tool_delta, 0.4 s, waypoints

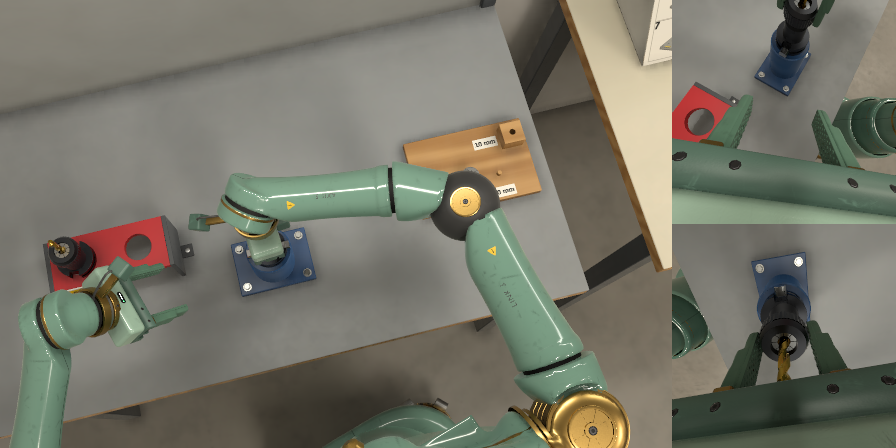R -129 1235 303, 0 100 0, -31 0 95, 49. L -275 1197 211, 54 77 35, 53 1 -85, 66. Camera 2240, -1 97 26, 100 1 0

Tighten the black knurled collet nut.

R499499501500500603490 L500500500
